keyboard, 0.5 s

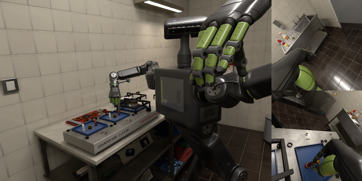R -141 361 1166, 0 100 -4, 12 -4 -99, 0, tips 16 37 124, 16 53 126, 7 45 62, -10 43 56, -22 42 51. L 147 48 311, 0 100 0, 89 0 46, 96, tips 15 12 123, 21 -106 124, 4 -106 125, -13 -107 122, -28 -104 102. Base. Camera 1350, -1 21 98, 100 6 0

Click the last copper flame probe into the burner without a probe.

R> f7
